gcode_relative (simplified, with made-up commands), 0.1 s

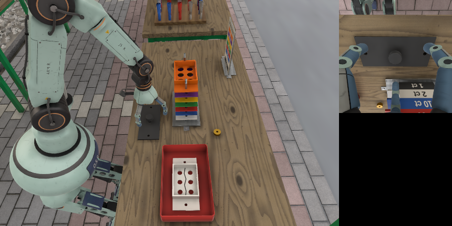R 267 144 58, 0 0 -100, 50 87 0, 122, tips 0 -68 147, 60 35 147, -59 35 147. Base. Camera 406 -568 823, -5 68 -73, 100 1 -5

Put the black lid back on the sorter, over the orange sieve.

G91 G1 X0.0 Y-0.4 Z-2.9 A0.0 B0.0 C0.0 S108.1
M100 (thumb) 0.0 2.1 -0.6
M100 (index) -4.5 -2.8 0.1
M100 (middle) 6.0 -3.3 0.1
